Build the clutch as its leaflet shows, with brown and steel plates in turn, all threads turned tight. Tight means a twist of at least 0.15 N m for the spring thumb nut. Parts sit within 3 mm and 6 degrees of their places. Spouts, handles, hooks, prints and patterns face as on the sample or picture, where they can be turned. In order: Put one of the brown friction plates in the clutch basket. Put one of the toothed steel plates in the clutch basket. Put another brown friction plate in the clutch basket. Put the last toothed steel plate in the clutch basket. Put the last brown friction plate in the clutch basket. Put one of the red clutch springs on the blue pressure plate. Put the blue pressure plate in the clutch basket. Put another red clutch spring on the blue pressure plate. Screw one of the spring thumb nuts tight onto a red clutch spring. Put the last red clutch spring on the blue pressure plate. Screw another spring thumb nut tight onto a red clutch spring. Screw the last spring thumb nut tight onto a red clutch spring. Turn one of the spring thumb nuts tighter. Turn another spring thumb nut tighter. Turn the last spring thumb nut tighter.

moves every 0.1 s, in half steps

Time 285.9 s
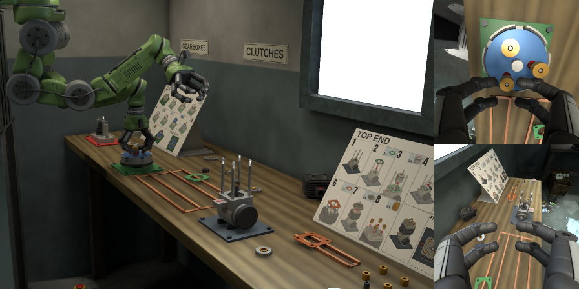C513 R487557640559559445431500428028t518478631i518522630m482522631r482478630e387559652 L425621706500600500583500556028t518522630i518478630m482478631r482522630e353570732

hold
hold
L498500500
L499500498
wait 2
L498498501
Lt500498500i500503500m500503500r500497500
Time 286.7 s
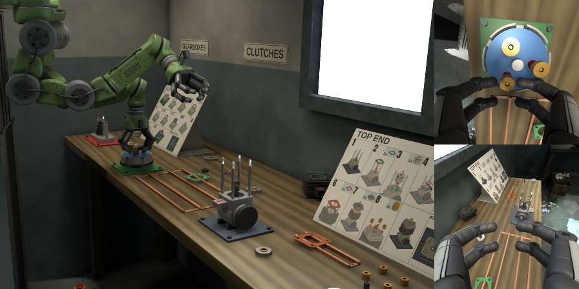C513 R487557640558559445431500428028t518478631i518522630m482522631r482478630e387559652 L425621706500600500583500556028t518522630i518478630m482478631r482522630e354570732

Lt500496500i500505500m500505500r500495500
Lt500496500m500505500
Lt500496500i500505500m500505500r500495500
Lt500497500i500505500m500505500r500495500
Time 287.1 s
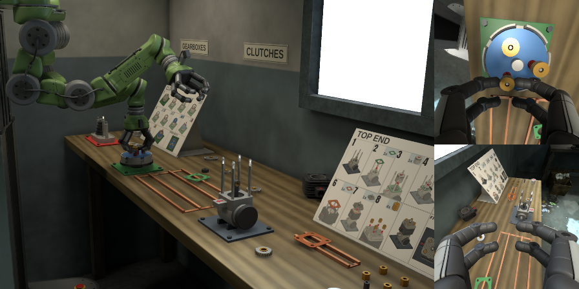C513 R487557640558559445431500428028t518478631i518522630m482522631r482478630e387559652 L425621706500600500583500556019t518518631i518483631m482484631r482516630e354570732

Lt500502500i500500501m500505500r500495500
Li500499500m500505500r500495500
Lm500505500r500495500
Li500500499m500505500r500495500
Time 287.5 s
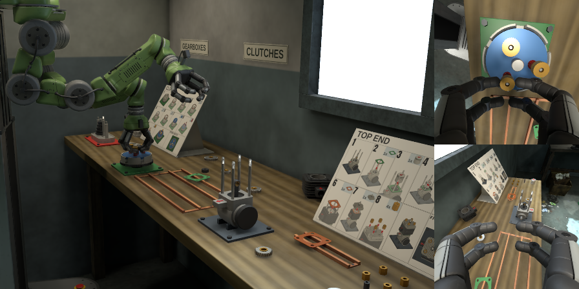C513 R487557640558559445431500428028t518478631i518522630m482522631r482478630e387559652 L425621706500600500583500556022t518520631i518482631m482490631r482510630e354570732

Lm500505500r500495500
Lm500505500r500495500
Lt500494498i500506497m500505497r500495497
Lt500486493i500518490m500516488r500485489
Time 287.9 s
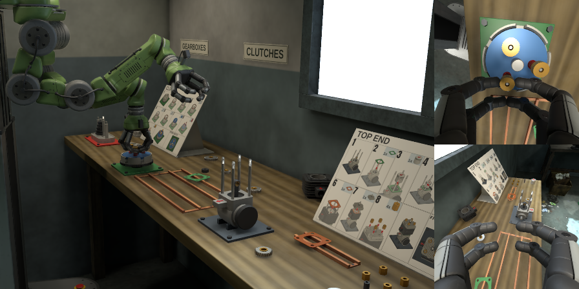C513 R487557640558559445431500428028t518478631i518522630m482522631r482478630e387559652 L425621706500600500583500556018t518518630i518484630m482494630r482506630e354570732

Lt500480488i500527481m500524478r500476479
L498498500500504500500t500480486i500529478m500526476r500474477
L496498499500518500500t500479487i500530479m500527477r500473478
L494498499500532500500
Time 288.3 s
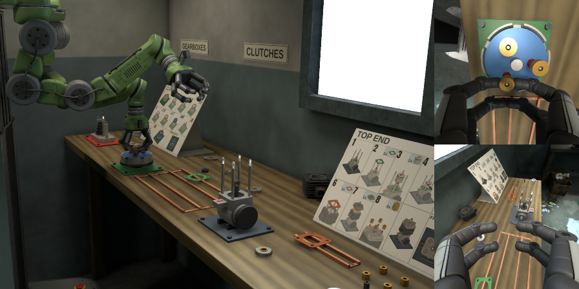C513 R487557640558559445431500428028t518478631i518522630m482522631r482478630e387559652 L425621706500600500587500549014t519515629i518485629m482495629r482505629e353571732

L493498496500542500500
L490498498500544500500i500530478
L490498498500544500500
L492498500500544500500
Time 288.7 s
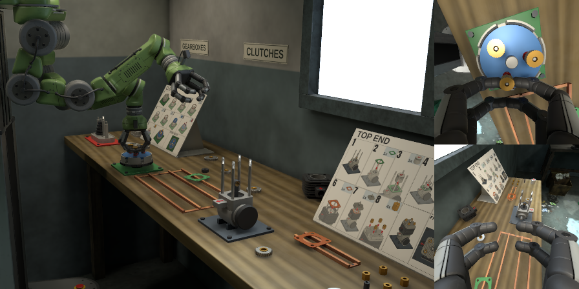C513 R487557640558559445431500428028t518478631i518522630m482522631r482478630e387559652 L424621705500600500598500520014t519515630i518485629m482495629r482505629e353572732

L492498500500544500500
L492498500500542500500
L494498501500528500500
hold
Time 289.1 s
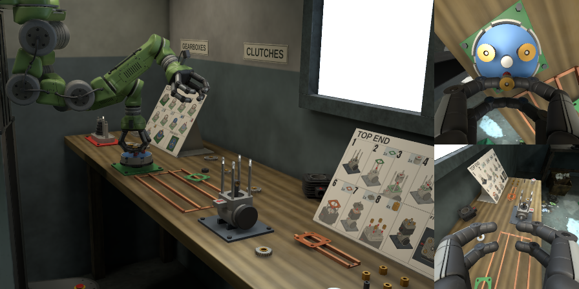C513 R487557639558559445431500428028t518478631i518522630m482522631r482478630e387559652 L423621705501600500600499497014t519515630i518485629m482495629r482505629e352573733

hold
L496498501502516500500
L494498501502532500500
L492498500500540500500
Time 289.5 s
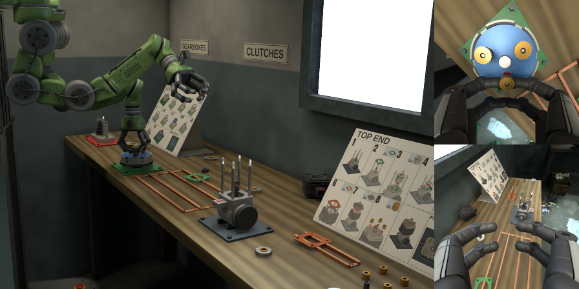C513 R487557639558559445431500428028t518478631i518522630m482522631r482478630e387559652 L422621705500600500599500483014t519515630i518485629m482495629r482505629e352574732

L491498502500540500500
L493498502500542500500
L493498502500540500500t499479485
L495498497500524500500
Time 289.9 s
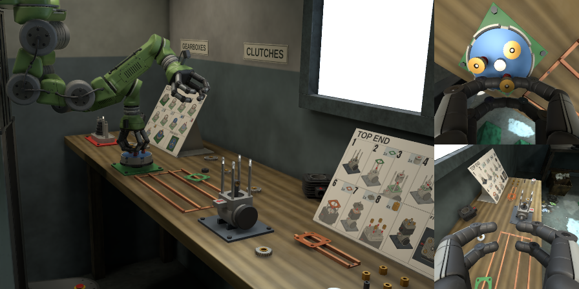C513 R487557640558559445431500428028t518478631i518522630m482522631r482478630e387559652 L421621706501600500591500458013t520514630i518485629m482495629r482505629e351575733

L495498495500510500500
Li501529479
hold
Lt499484490i501524486m500522484r500479484
Lt500494497i500509496m500509495r500492495
Lt500501500i500501500m500501500r500499500
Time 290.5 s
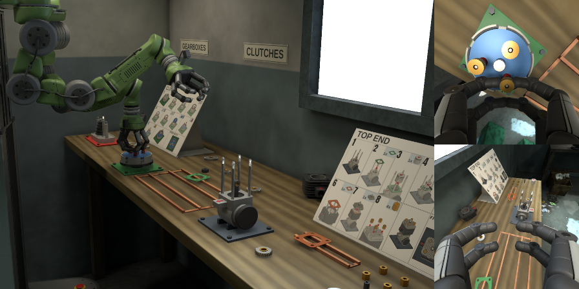C513 R487557640559559445431500428028t518478631i518522630m482522631r482478630e387559652 L421621706501600500590500456014t519515631i518485630m482495629r482505629e351575733

Lt500501499i500500499m500499500r500501500
Lt500501499i500500499m500498500r500501500
Lt500501499i500499499m500498499r500502499
Lt500505500i500496500m500494500r500507500
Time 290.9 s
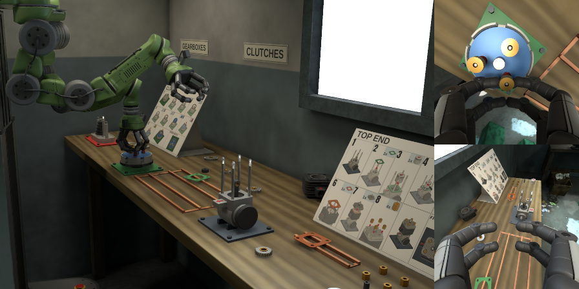C513 R487557639558559445431500428028t518478631i518522630m482522631r482478630e387559652 L421621706501600500590500456019t520518630i518482630m482492630r482507630e351575733

L498500500t499509501i500492500m500487500r500514500
Lt499507500i500491500m500487500r500513501
Lt499502500i500496501m500491501
Lt499497500i500501501
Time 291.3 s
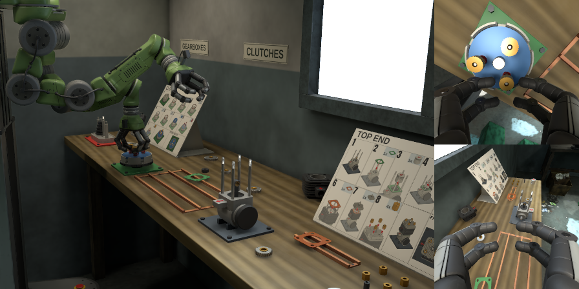C513 R487557639558559445431500428028t518478631i518522630m482522631r482478630e387559652 L421621705500600500590500456035t519525631i518474630m482480630r482520630e351575733

Li500504500
Lt500498500m500499500
hold
hold
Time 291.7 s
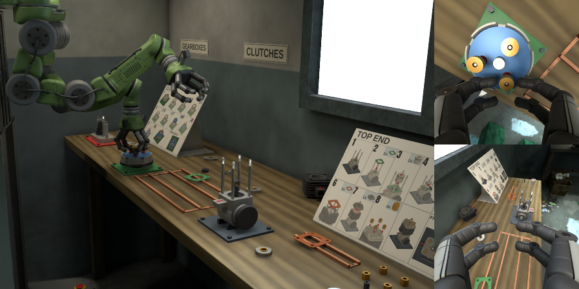C513 R487557640558559445431500428028t518478631i518522630m482522631r482478630e387559652 L421621706500600500590500456028t518522631i518478630m482478631r482521630e351575733

L498480500
L500462502500498500500
L505450505497484497500
L512452509495466497500
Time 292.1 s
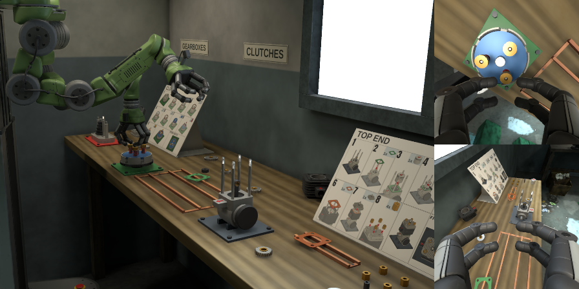C513 R487557640558559445431500428028t518478631i518522630m482522631r482478630e387559652 L422613706502600499593498463028t519522631i518478630m482478631r482521630e351572733

L523466516489444493500
L532484522486426490500
L535496525482418491500r500501500
L536496523479416493500
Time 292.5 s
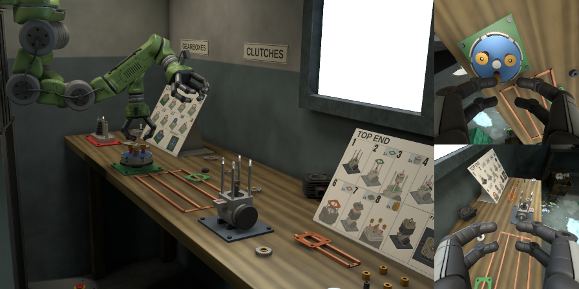C513 R487557640558559445431500428028t518478631i518522630m482522631r482478630e387559652 L429610710510599490599492515028t519522631i518478630m482478631r482522630e351570734

L536494523477416494500
L536494523474416496500
L536496523471418499500
R497502503 L536496523471418501500
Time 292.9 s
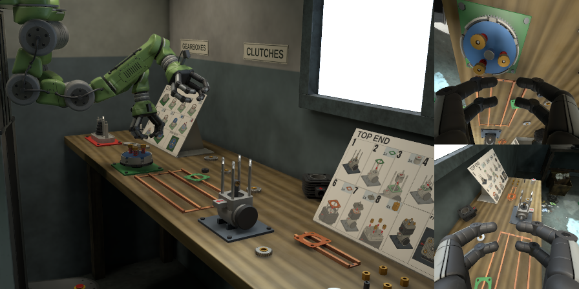C513 R487557640559559445431500428028t518478631i518522630m482522631r482478630e387559652 L437609715520596481572499569028t519522631i518478630m482478631r482522630e351570736

R488514522500494508500 L536496523470420503500
R476530546502490519500 L536496523468420505500e504506507
R464546571503484532500 L536496523464420505500
R456558588503480538500 L535496525461422507500
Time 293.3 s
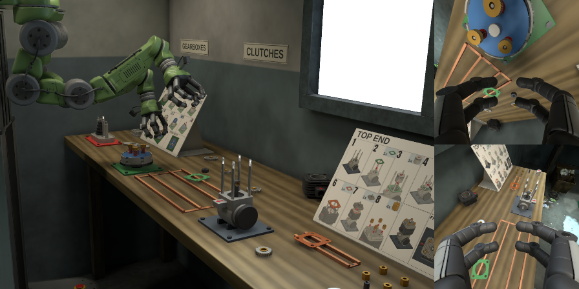C513 R482565651553569450438491422028t518478631i518522630m482522631r482478630e386558654 L445608719529591472523522595028t519522631i518478630m482478631r482522630e352570738

R450562595507476539500 L535494525460424511500
R448564596509474539500 L536496523460424513500
R444564593509474537500 L536496523457426514500
R441562590510476535500 L536496523455428516500
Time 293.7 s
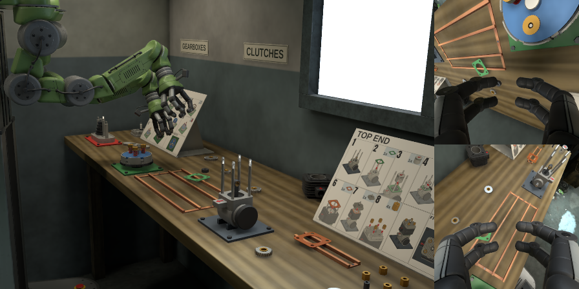C513 R471579671541583462457481412028t518478631i518522630m482522631r482478630e384556657 L453608724538585463470549582028t519522631i518478630m482478631r482522630e354569740

R435560587510476533500 L536496523453430517500
R432558584513476532500 L536496523452430519500
R427556581514476528500 L536496523450432521500
R421554577514478526500 L536494521449434523500
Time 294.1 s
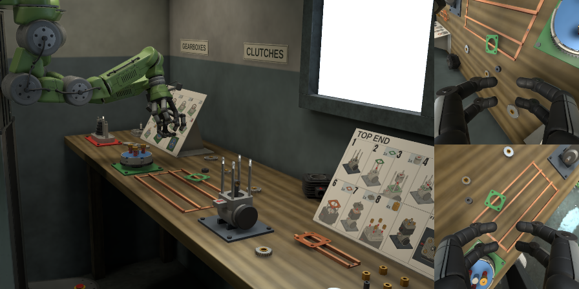C513 R456591688527593475477481405028t518478631i518522630m482522631r482478630e382556659 L461607729546577455431563536028t519522631i518478630m482478631r482522630e357568742

R415554576514480526500 L534496521447436524500
R412550573515480524500 L536496521444438525500
R407548570515482522500 L536498523444440527500
R403546567514484520500 L536496523444442527500
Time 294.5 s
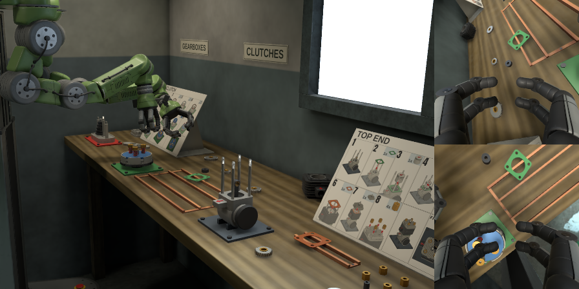C513 R438602704515598486493487401028t518478631i518522630m482522631r482478630e377559659 L470606733553567448416550478028t519522631i518478630m482478631r482522630e361567745

R400546564514484518500 L534496521441446529500
R401544560514486518500 L534496521443448529500
R413538553515488516500 L530496520448456526500
R427532544511490513500 L525496516455464522500
